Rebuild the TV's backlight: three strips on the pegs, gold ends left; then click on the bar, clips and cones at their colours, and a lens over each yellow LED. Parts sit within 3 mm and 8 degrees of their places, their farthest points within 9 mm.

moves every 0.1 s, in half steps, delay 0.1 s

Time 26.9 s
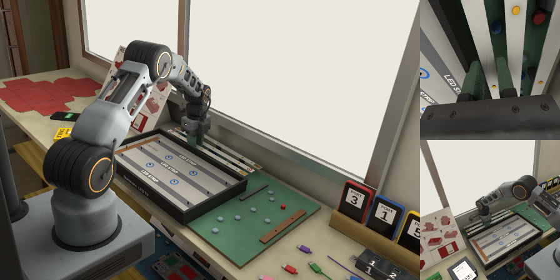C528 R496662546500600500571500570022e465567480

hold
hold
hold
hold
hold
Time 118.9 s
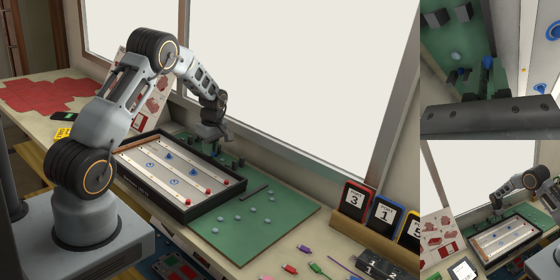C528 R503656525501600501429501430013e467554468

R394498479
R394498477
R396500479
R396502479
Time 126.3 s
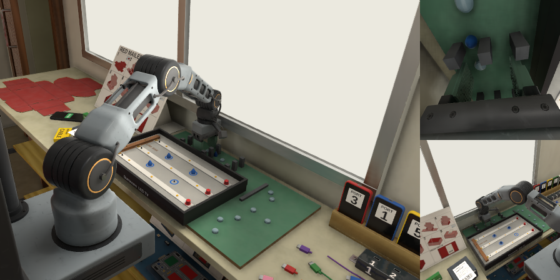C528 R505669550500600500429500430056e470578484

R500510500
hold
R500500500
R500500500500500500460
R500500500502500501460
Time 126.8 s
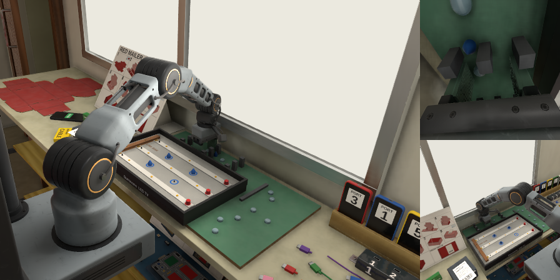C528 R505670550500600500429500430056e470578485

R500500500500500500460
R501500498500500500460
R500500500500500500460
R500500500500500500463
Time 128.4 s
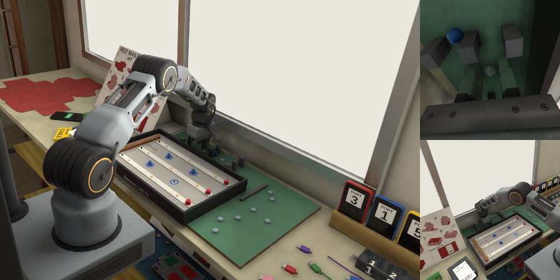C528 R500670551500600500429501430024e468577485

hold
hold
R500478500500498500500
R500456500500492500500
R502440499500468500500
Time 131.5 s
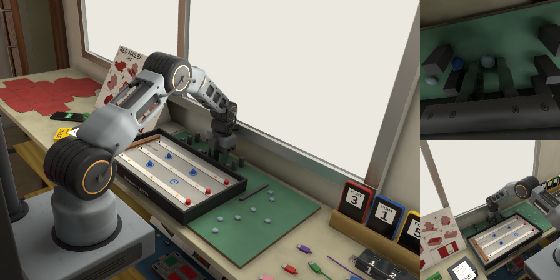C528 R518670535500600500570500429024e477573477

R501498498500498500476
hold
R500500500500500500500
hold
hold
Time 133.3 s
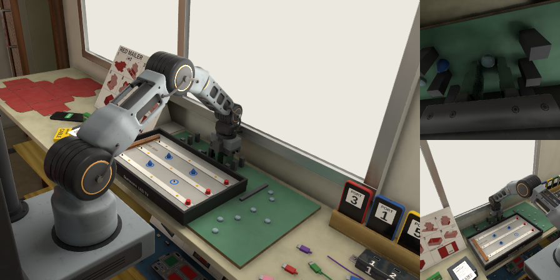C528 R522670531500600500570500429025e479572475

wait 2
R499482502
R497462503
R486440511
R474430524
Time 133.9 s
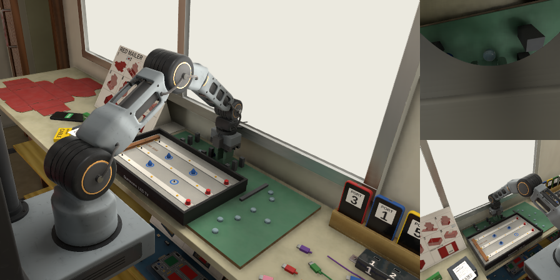C528 R521663532500600500570500429025e477568474

R456442541
R439464557
R430486567
R430500567
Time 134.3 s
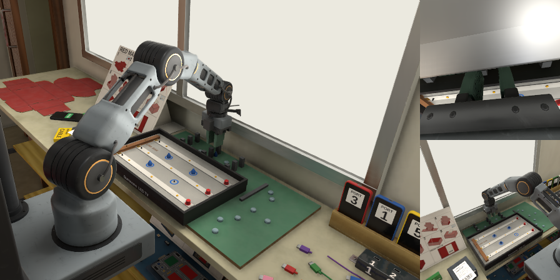C528 R509654543501600500570500429025e470567477

R446512549
R466518531
R485512514502500501500
R494504505
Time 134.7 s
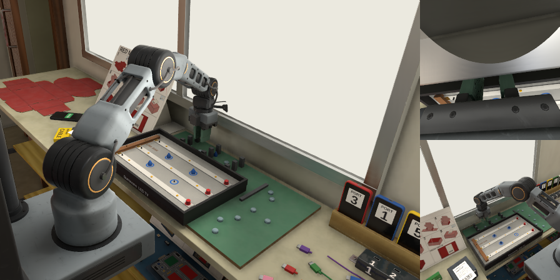C528 R501657551500600500570500429025e467570482

hold
hold
R501520502
R501540502
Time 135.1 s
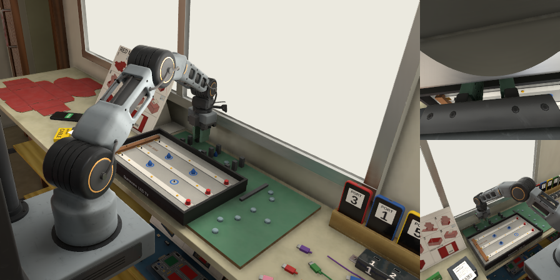C528 R501658551500600500570500429025e467571482

R501554502
R500554500
R500542500
R500526500
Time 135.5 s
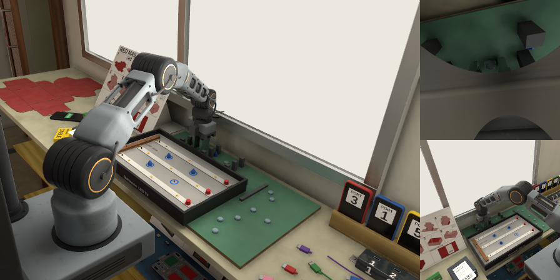C528 R501669551500600500570500429025e468577485

R500512500
R501504498
hold
R500498500500502500475
hold
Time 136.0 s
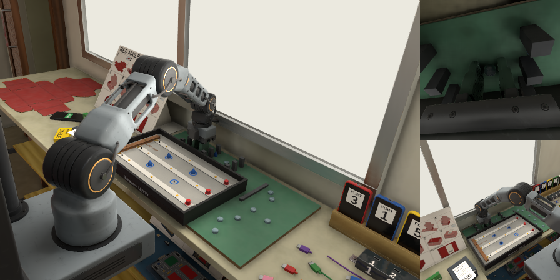C528 R501671551500600500570500429025e468577485

R500500500
hold
hold
hold
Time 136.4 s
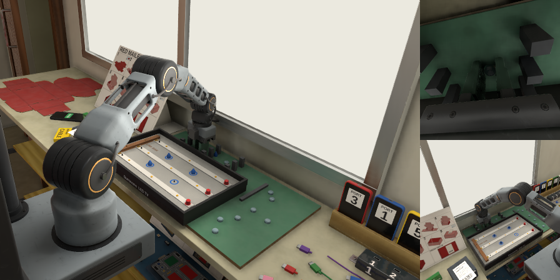C528 R501671551500600500570500428017e468577485

hold
R497500503
R494500507500500500510
R494498505500498500507
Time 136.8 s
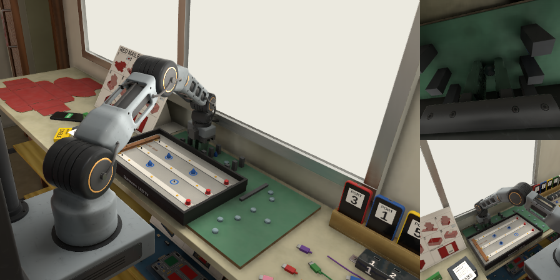C528 R500671552500600500570500428017e468578485

hold
R500500500500500500500
hold
hold
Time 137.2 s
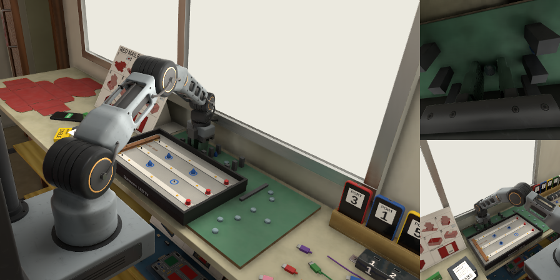C528 R500671552500600500570500429024e468578485

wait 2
R500478500500498500500
R499456498500492500500
R495444488500470500500
R492448477500448500503
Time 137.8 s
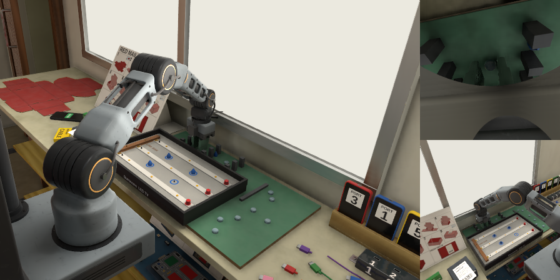C528 R500665552500600500574500432024e467573483

R493462473500432500500
R497476476500424500500
R501490482498422499500
R508494488498420499500
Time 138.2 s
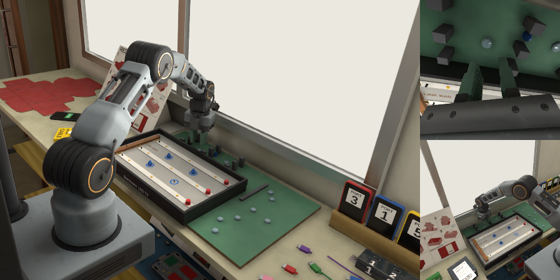C528 R498657547500600501597500476027e466566479

R512498493500420500500
R519500499499420502500
R526502504500420500500
R529504509500424500500
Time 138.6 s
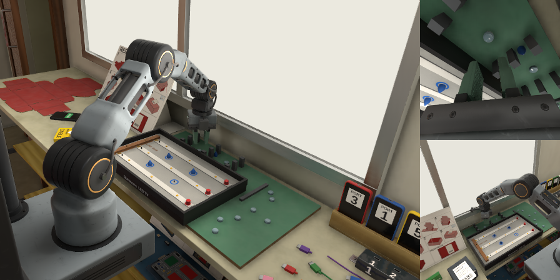C528 R501657545500600500596500526027e467566479

R526508510500436500500
R522518511500452500500
R513532506500474500500
R506540502500490500500
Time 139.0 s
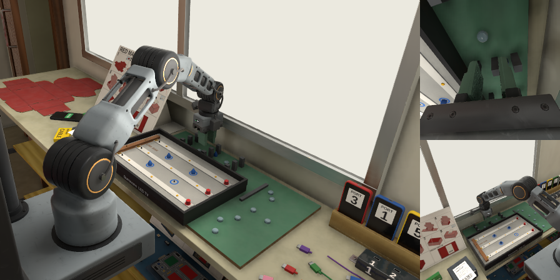C528 R507660548500600500572500569027e470572481

R500528500
hold
hold
hold
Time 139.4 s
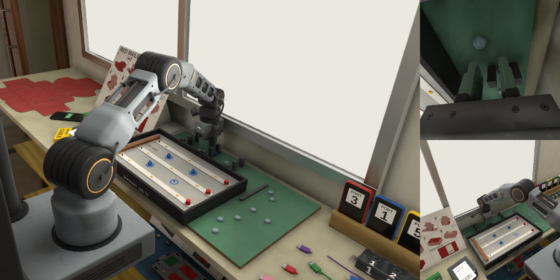C528 R507665548500600500571500570027e471574482

R500516500
R500530500
R500532500
R502520501
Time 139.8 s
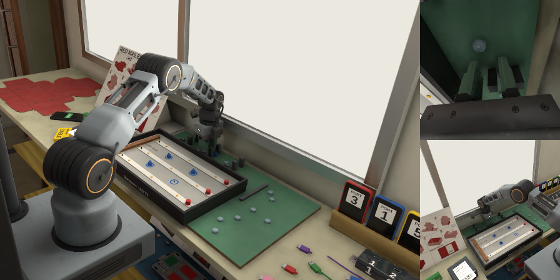C528 R507669548500600500571500570027e471577483

R506510493
R512504487
R518500480
R519500479
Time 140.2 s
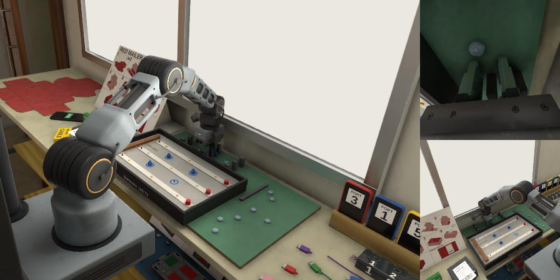C528 R509671546500600500571500570027e473576482

R518500480
R515496484
R509478490501502498500
R502456494501508498500
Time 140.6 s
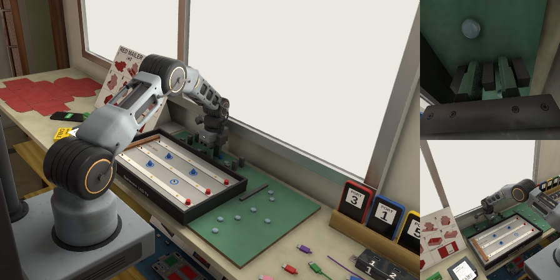C528 R512670542500600500571500570027e474574480

R493442489502528501500
R489440480503550503494
R489454474505568504500
R490472476507578504500
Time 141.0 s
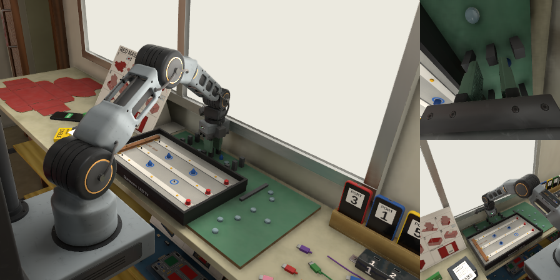C528 R511658539500600502587499550027e471564475

R497488482508580502500
R504494487508580502500
R511498493506582500500
R515500498506582500500
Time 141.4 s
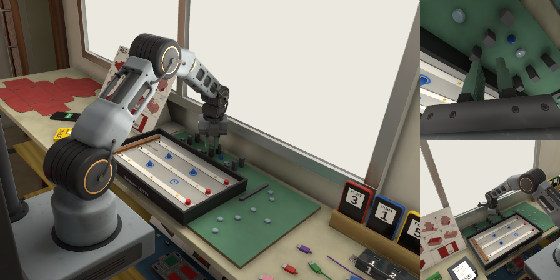C528 R511656536501600508600499493021e470560471

R521502506507580498500
R524502509507578498500
R524502511505564497500
R518502510503546497500
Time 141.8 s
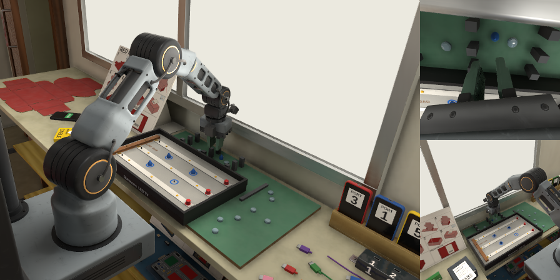C528 R515656537508599510580500440021e471561472

R510502507501524498500
hold
hold
hold
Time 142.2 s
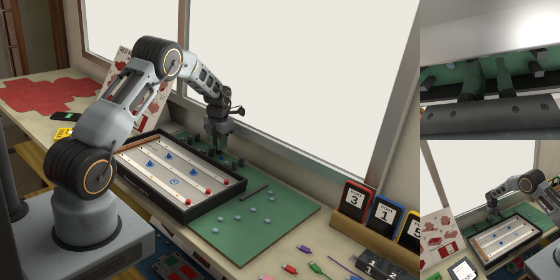C528 R517656538510599510570500429021e472562473

R502520501
R506542502502500501500
R507556504
R507554506
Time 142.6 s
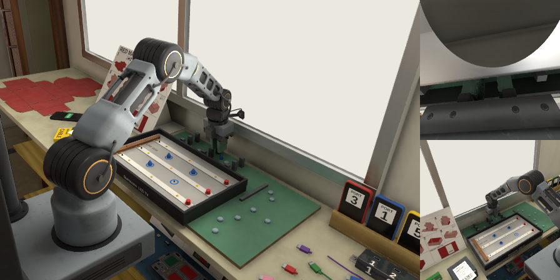C528 R518662538510599510570500429021e473566475

R505542506
R503528503
R502512501
R500504500
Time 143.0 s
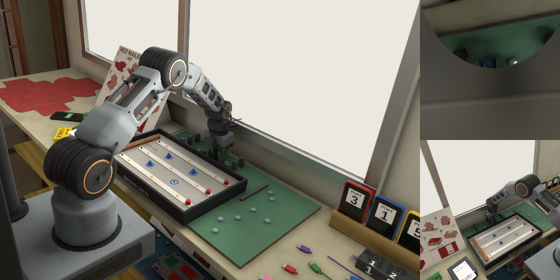C528 R518670539510599510570500429021e475570477

hold
R500500500500500500479
hold
hold
hold
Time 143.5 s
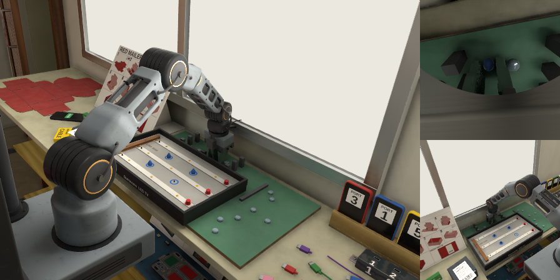C528 R518670539510599510570500429014e475570477

hold
hold
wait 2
R497478497
R493456489
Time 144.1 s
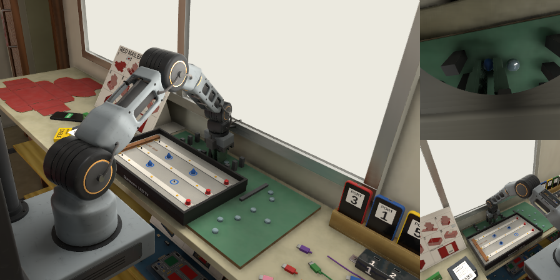C528 R518669539510599510570500429013e475569477

R476442468
R458444444498500501500
R443456425
R434472414497500503500
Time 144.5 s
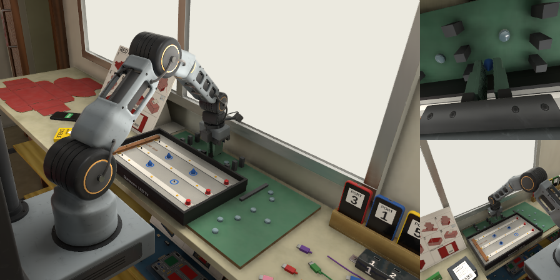C528 R511657529510599510570500429013e468555468

R431488409
R432494407497500503500
R430500406
R429502408495500503500
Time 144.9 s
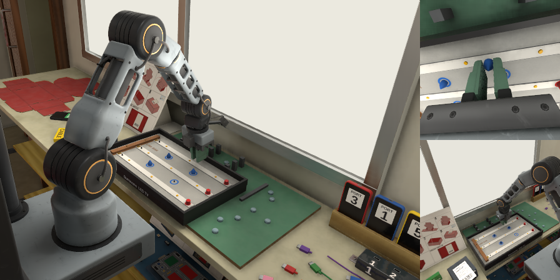C528 R496656510508599509570500429013e460544456

R429504408
R435508412
R448514428
R464516452497500503500
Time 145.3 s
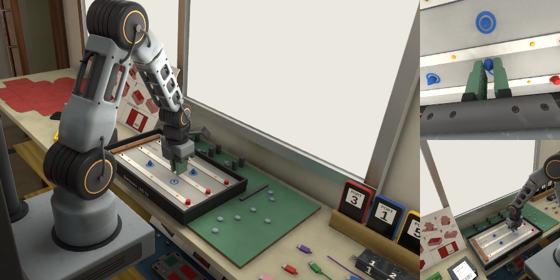C528 R483657492508599508570500429013e453538447

R482512476
hold
hold
hold
R499508502
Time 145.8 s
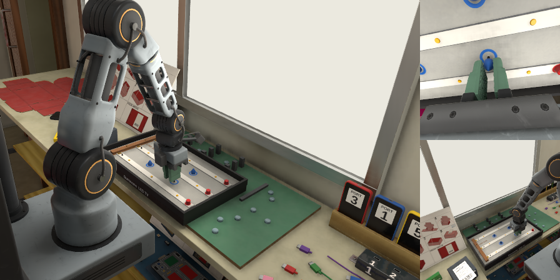C528 R481659489507600506570500429013e453537447

R499518502
R500520500
R500516500
R500514500
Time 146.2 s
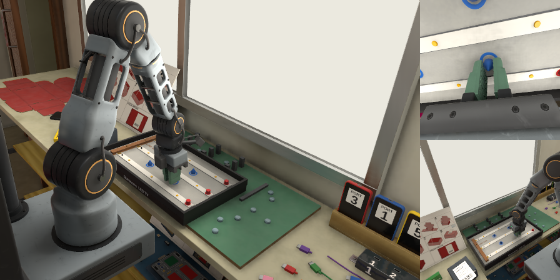C528 R481662489507600506570500429014e455539449

R500518500
R502520501
R502524501500498500500
hold
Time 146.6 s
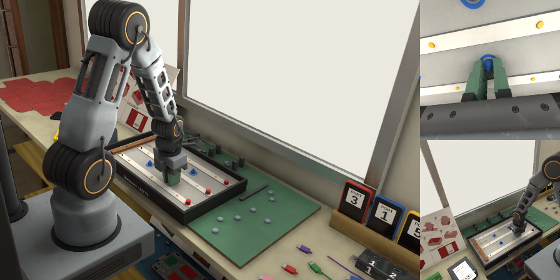C528 R480663489507599507570500429014e455539451

R502520501499500502510
R502510501499500502507
R500502500
R500500500498500499500
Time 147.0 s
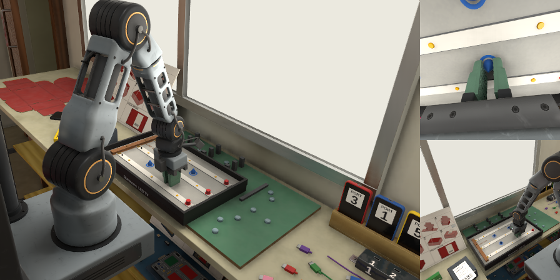C528 R480663489507600507570500429013e455539450

hold
R500498500
hold
hold
hold
